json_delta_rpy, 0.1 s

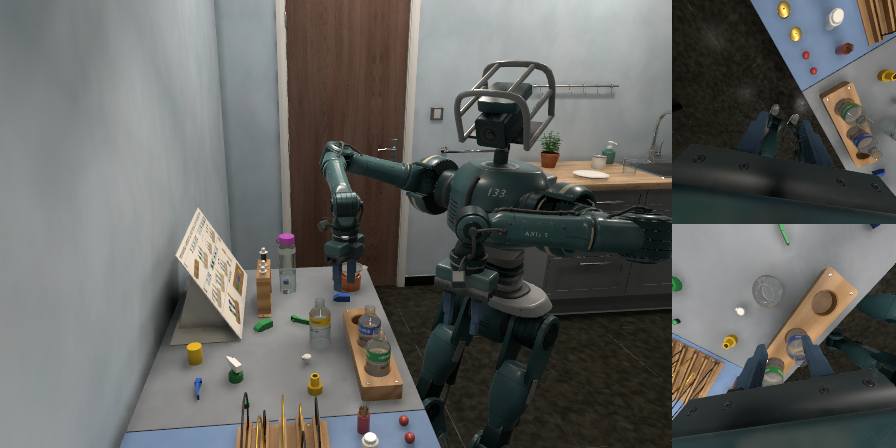R 476 -116 201, 0 1 -100, -96 -29 -1, 48. L 460 241 247, 0 -1 -100, 25 -97 1, 44. Base. Camera 1177 764 753, -57 -75 -33, -80 61 1

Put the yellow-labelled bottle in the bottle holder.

{"right": {"position": {"x": 10.1, "y": -17.1, "z": -6.9}, "rotation": {"roll": -0.2, "pitch": 0.1, "yaw": 0.6}}}
